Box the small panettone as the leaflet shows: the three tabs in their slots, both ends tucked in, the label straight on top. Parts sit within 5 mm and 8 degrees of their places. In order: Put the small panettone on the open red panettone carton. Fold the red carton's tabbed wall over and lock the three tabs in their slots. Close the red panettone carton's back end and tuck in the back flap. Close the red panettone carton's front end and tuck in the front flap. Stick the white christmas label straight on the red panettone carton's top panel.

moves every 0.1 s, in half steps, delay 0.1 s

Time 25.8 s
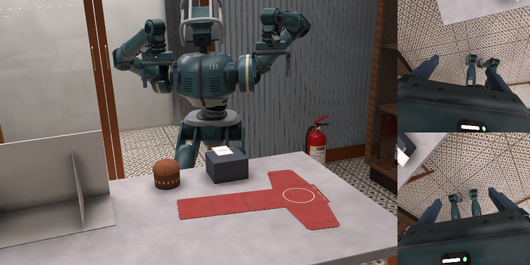C520 R458579616499600499402500519110e417558669 L565576620500600499402500518110e605536682

hold
B503500501
B509500505
B519499511
B529499517
B538499521
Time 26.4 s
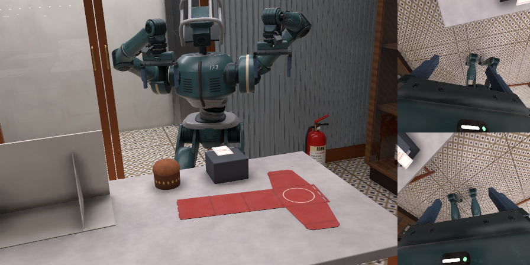C520 R459579611499600499401500517110e417558665 L566575617500600499401500516110e605536680

B546499526
B553498530
B559498533
B564499536
B568499539
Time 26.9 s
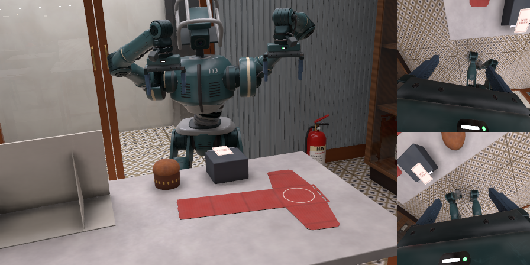C520 R468579580500600499400500506110e419558632 L573575597500600499400500506110e605536666

B570499540
B571499541
B571499541
B570499540
B567499538
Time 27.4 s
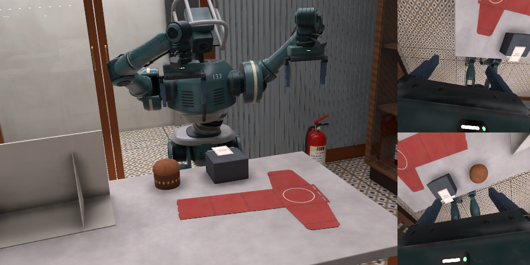C520 R485579540500600499400500491110e429558584 L587576572500600499400500491110e608536645

B563499535
B558499532
B551499529
B544499525
B535499520
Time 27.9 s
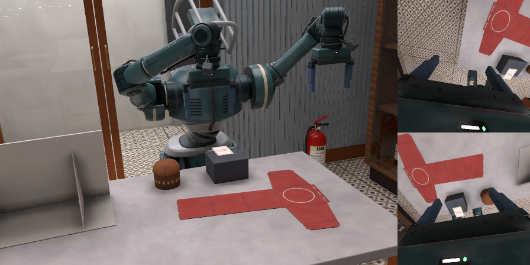C520 R504580508500600499402500479110e444558545 L601576553500600499402500479110e613536627

B526499515
B517499510
hold
hold
hold
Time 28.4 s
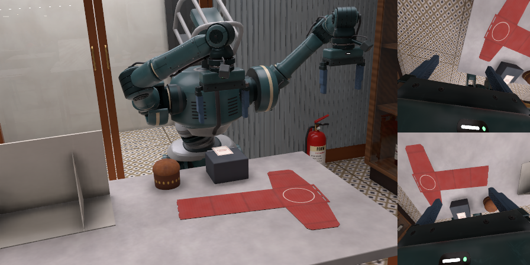C520 R511580499500600499403499475110e451558530 L606576547500600499403500475110e616536620

hold
hold
hold
hold
R488512513500502500500e475500501
R472526528500504500500e445496504
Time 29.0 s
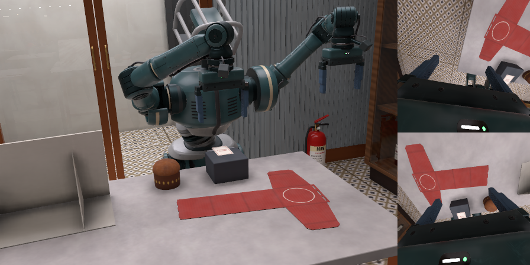C520 R510579499500600499403500476110e450558530 L606576548500600499403500475110e616536621

R453540546500506500500e416490513
R442550558500508500500e402488522
R437558564503510500500e403500523
R435560565503510500500
R435558565500510500500
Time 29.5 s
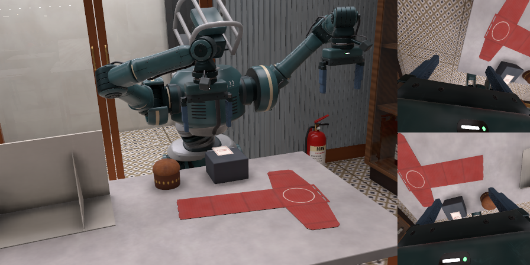C520 R498591511500600499402500481110e430556533 L606576548500600499403500475110e616536621

R435558565500510500500
R435558563503510500500
R435558563503508500500
R437558564501508501500e428530538
R437558564501510501500e431530543
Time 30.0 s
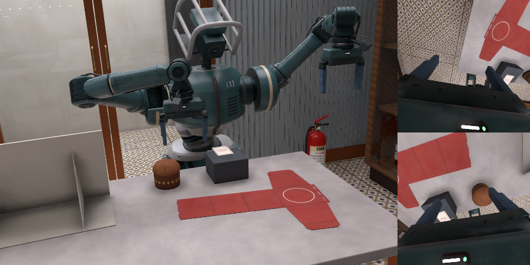C520 R481606528500600499401500490110e408565540 L606576548500600499403500475110e616536621

R441554560501510501500e436532544
R446550554501508501500
R461536540
R476522524500504500500
R488510511
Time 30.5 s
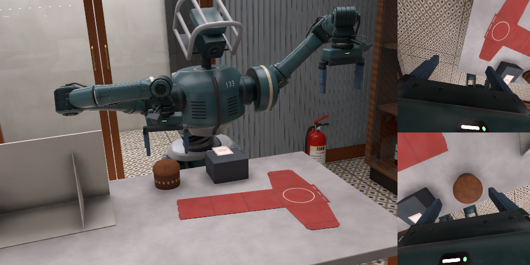C520 R467619542500600500400500497110e393573550 L606576548500600499403500475110e616536621

hold
R500500500
hold
hold
hold
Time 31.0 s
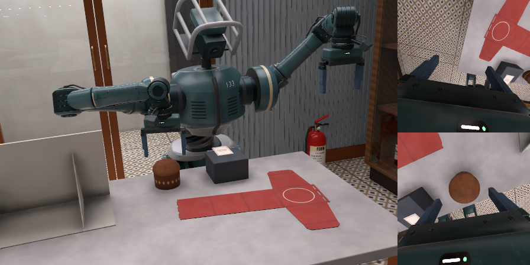C520 R465621543500600500400500498110e391574552 L606576548500600499403500475110e616536621

R500514503
R500530503500500500491
R500544503
R500552503
R499552501
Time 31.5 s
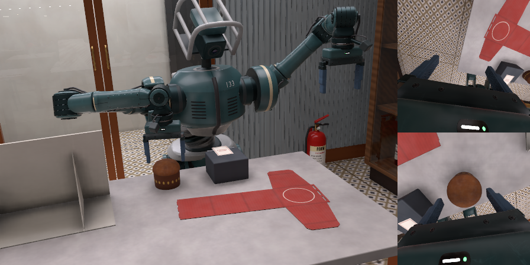C520 R465628544500600500400500498101e391576551 L606576548500600499403500475110e616536621

R500548500
R500534500
R500522500
hold
hold
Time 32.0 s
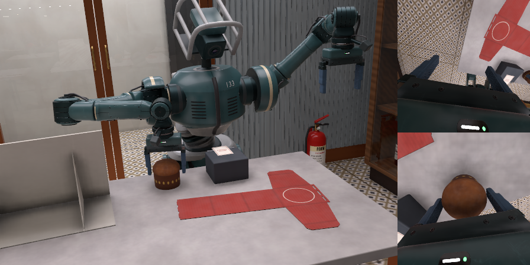C520 R465637544500600500400500498101e391581551 L606576548500600499403500475110e616536621

R500500500
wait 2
R500500500501500499497
R500500500500500500496
R500500500500500500500
R500500500500500500497
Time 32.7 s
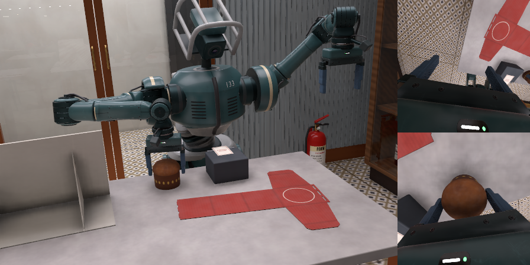C520 R465637544500600500400500498097e390581551 L606576548500600499403500475110e616536621

hold
R500500500500500500497
hold
R500500500500500500497
hold
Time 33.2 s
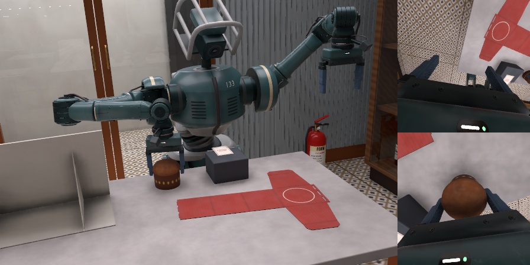C520 R465637544500600500400500498089e390581551 L606576548500600499403500475110e616536621

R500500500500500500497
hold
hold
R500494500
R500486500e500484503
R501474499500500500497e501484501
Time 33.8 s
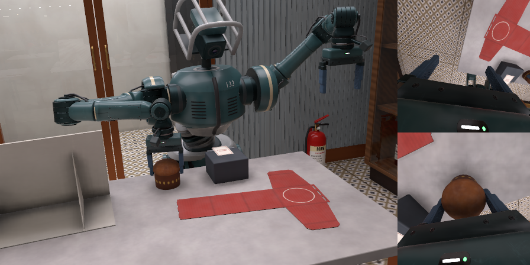C520 R465637544500600500400500498086e390581551 L606576548500600499403500475110e616536621

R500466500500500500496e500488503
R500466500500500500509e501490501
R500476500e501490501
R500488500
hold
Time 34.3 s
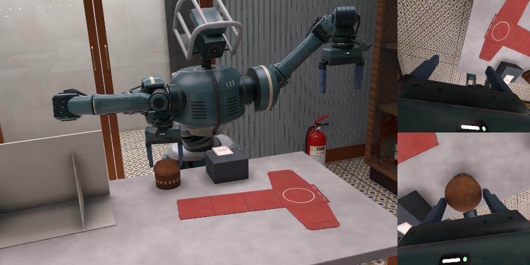C520 R465630544500600500400500498086e390577552 L606576548500600499403500475110e616536621

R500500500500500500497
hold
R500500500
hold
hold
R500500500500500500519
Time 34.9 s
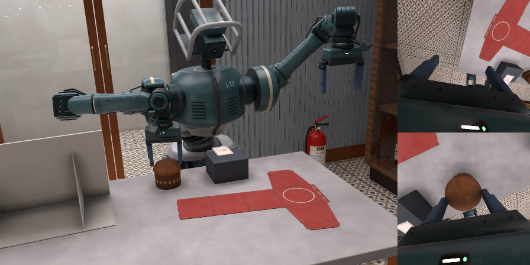C520 R465629544500600500400500498082e390577552 L606576548500600499403500475110e616536621

hold
hold
hold
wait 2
R500506500
R501516501
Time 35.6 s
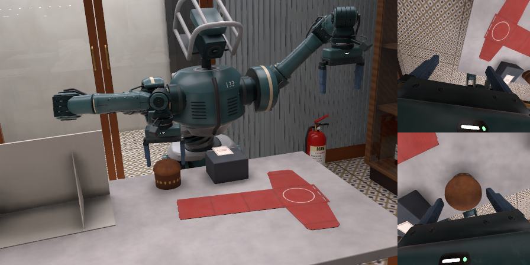C520 R465629544500600500400500498101e390577552 L606576548500600499403500475110e616536621

R501526501
R501534501
R501534501
R501524501
R501514501
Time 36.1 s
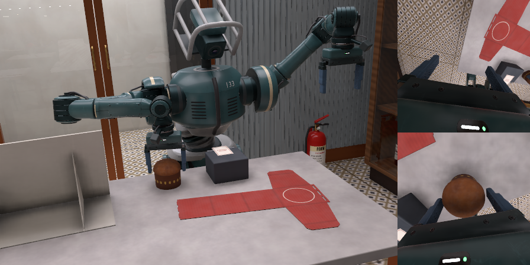C520 R465636544500600500400500498101e391580551 L606576548500600499403500475110e616536621

hold
hold
hold
R500500500500500500497
R500500500500500500509
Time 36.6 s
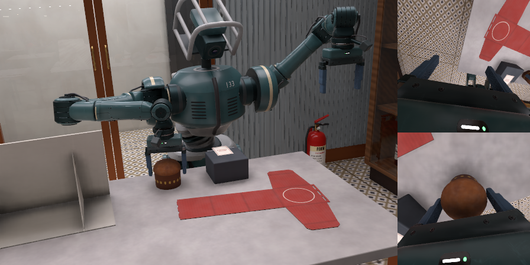C520 R466638545500600500400500498101e391580550 L606576548500600499403500475110e616536621

R500500500500500500497
hold
hold
R500500500500500500497
hold
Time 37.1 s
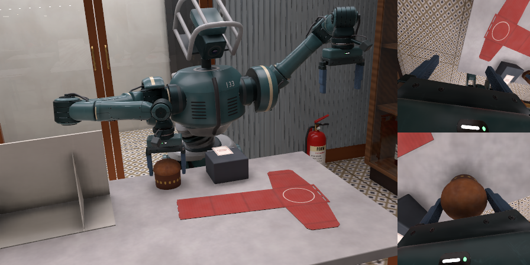C520 R466638545500600500400500498093e391580550 L606576548500600499403500475110e616536621

R500500500500500500497
hold
R500500500500500500497
hold
R500500500500500500497
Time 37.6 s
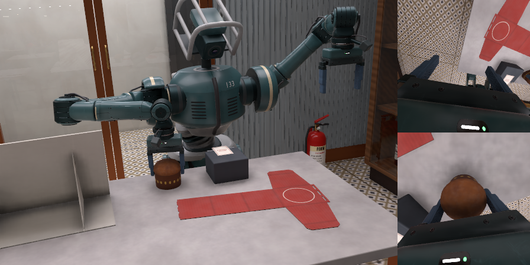C520 R466638545500600500400500498087e391580551 L606576548500600499403500475110e616536621

hold
hold
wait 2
R500490500500500500497
R500480500500500500496
R499468499500500500509
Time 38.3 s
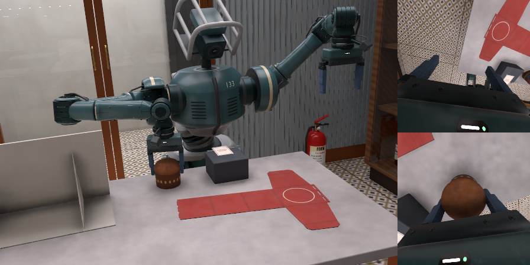C520 R466637545500600500400500498084e391580551 L606576548500600499403500475110e616536621

R499464499500500500509
R500470500
R500482500
R501490499
hold
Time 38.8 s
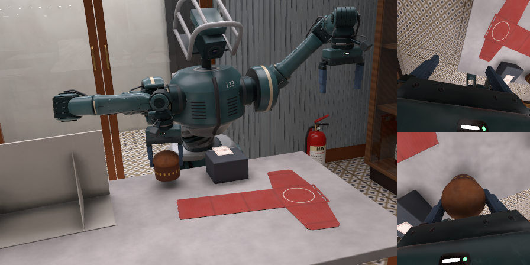C520 R465630544500600500400500498084e391578551 L606576548500600499403500475110e616536621

hold
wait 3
R513482498
R529464491e527470476
R553450480e552456458
R574444475e572450447
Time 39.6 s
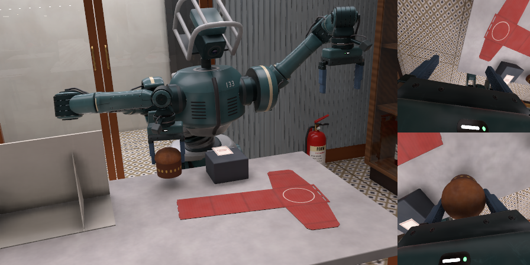C520 R468626544500600500400500498084e393575549 L605575548500600499403500475110e616536621

R588446472e586454443
R592450470e591458450
R593452469e591460459
R595452470e592462467
R595454470e594468474
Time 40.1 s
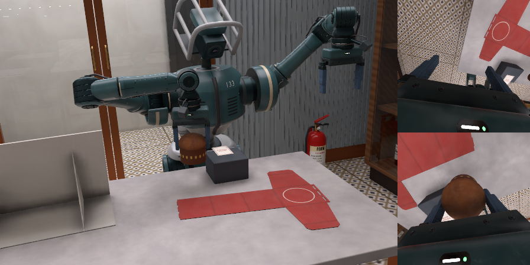C520 R490613536500600500400500498084e416563536 L606576548500600499403500475110e616536621

R592458470500498500500e594472480
R592466470e593478484
R593478469e591486488
R593494469e592496491
R593508469e592504494
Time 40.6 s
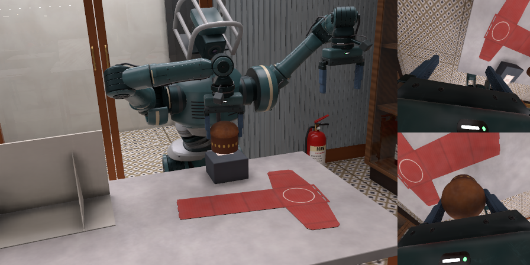C520 R515603529499600500400499497084e441556531 L606576548500600499403500475110e616536621

R593524469e590514496
R593538469e591522498
R593546469
R593548469500500497500
R593548469
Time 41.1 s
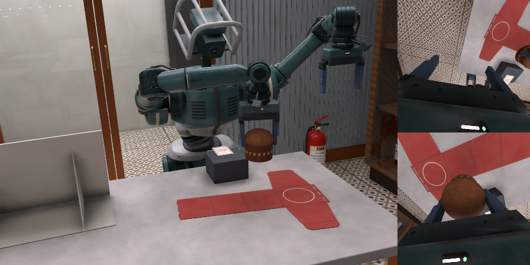C520 R540609521499600501400499497084e466560531 L606575548500600499403500475110e616536621

R592550470
R585550472
R574554475
R549556482
R524554489
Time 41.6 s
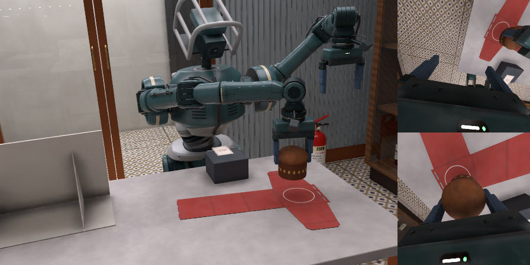C520 R563622514500600501400500498084e492572539 L606576548500600499403500475110e616536621

R507542493
R501528496
hold
hold
hold
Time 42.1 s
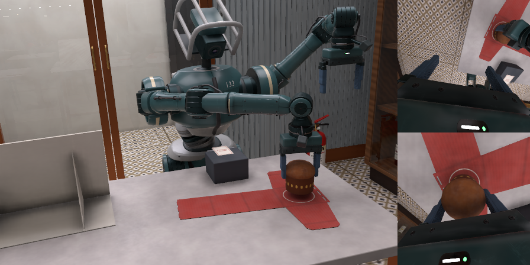C520 R566632513500600500400500497084e496578540 L606576548500600499403500475110e616536621

R500500500
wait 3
R497508497
R497518494
R495524493
R497522494
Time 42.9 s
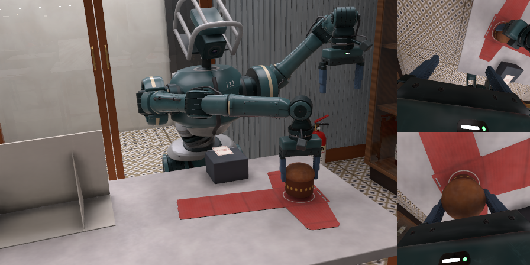C520 R566634512500600500400500497084e496579540 L606576548500600499403500475110e616536621

R498516496
R501508499
R500504500
R500504500500500500520
hold
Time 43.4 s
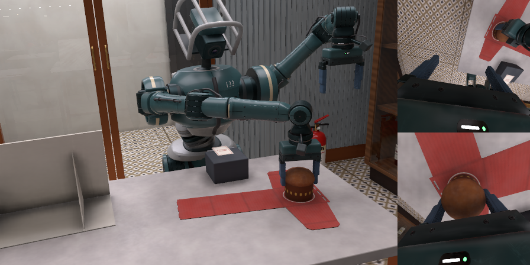C520 R565637512500600500400500497085e496580539 L606576548500600499403500475110e616536621

hold
hold
hold
hold
R500478500500500500506
R500450500
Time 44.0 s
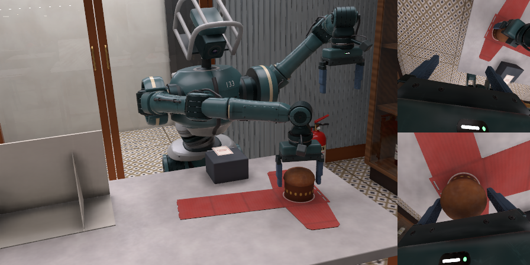C520 R565637512500600500400500497104e496581539 L606576548500600499403500475110e616536621

R500420500
R494408500500504500500
R469432496500530500500
R440470492501560501500
R420498487501578501500
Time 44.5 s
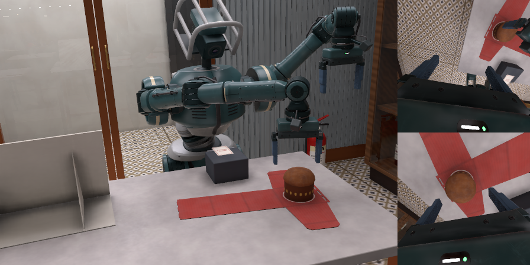C520 R561619511500600500401500512110e494571540 L606576548500600499403500475110e616536621

R412508487501584501500e402474460
R410512489501588501500
R410512489501590501500
R413512489501588501500
R415510490500588503500
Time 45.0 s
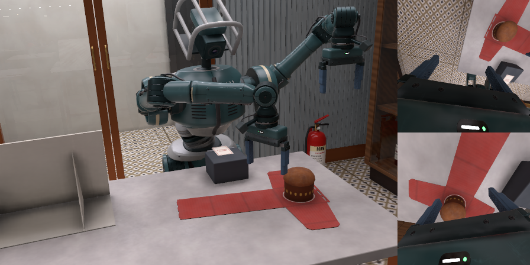C520 R538621508501600500438500578110e469565530 L606576548500600499403500475110e616536621

R419510488501588501500
R420510490501588501500
R423510490501588501500e431484505
R425508491501588501500e435482509
R427510491503588500500e437488510
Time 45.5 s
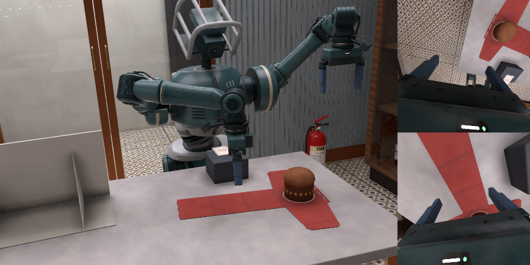C520 R517624505501600500513500599110e448562528 L606576548500600499403500475110e616536621

R429510489503588500500e440490513
R430508491503588500500
R430508491501588501500
R432510492501588501500
R436514490503584500500
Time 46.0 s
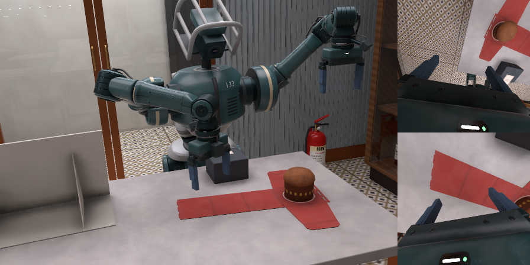C520 R499627502502600501580498560110e432559532 L606576548500600499403500475110e616536621

R444522493503572500500
R454534494501558501500
R473546497501534501500
R489554498e500514494
R497546500
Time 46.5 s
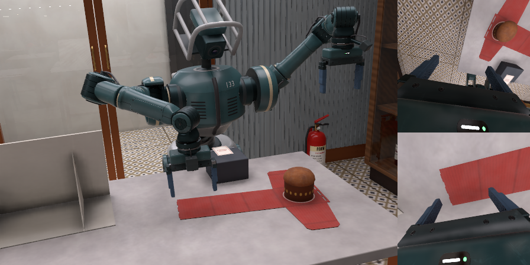C520 R487635501503600501599497513110e421561534 L606576548500600499403500475110e616536621

R500528500
R500512500
hold
hold
R500500500
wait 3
L501498499499502499500
L503498500496506499500
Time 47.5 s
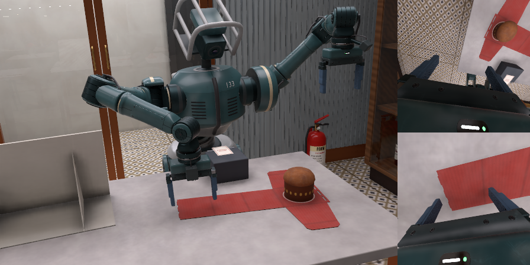C520 R487641500503600501599497514110e422563533 L606576548500600499403500475110e616536621

L506494500494510497500
L508492500493512496500e502498513
L510490498488516495500e502498518
L513488498487520494500e504500522
L515486498485524492500e504502525
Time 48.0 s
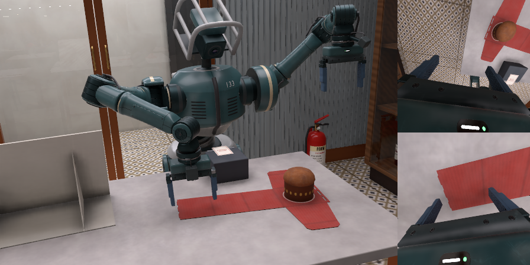C520 R487640500503600501599497514110e422563533 L607574547503600493401502484110e616536623

L517482496482528490500e504504528
L518478498480534487500e506506532
L520474496478536483500e506508535
L520472496478538480500e507508536
L520470496478542477500e509512538
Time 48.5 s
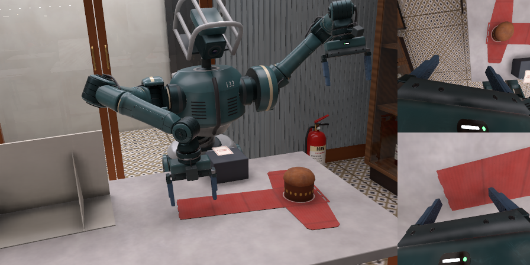C520 R487641500503600501599497514110e422563533 L612569547510596475401513510110e618537631

L520466496476546473500e509514541
L520460496476548467500e508518542
L518456498473550462500e509520543
L518452498474550457500e511524545
L515448498474550452500e511526542
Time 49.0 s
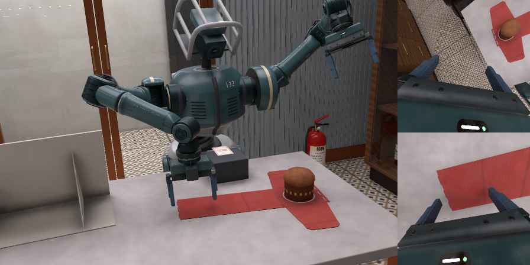C520 R487641500503600501599497514110e422563533 L617559546519584449421544543110e620541642

L514444496473550443500e509530541
L515438495470550435500e512534540
L518434495469548426500e512538538
L521428492469544415500e513540533
L522424488467538403500e511540529
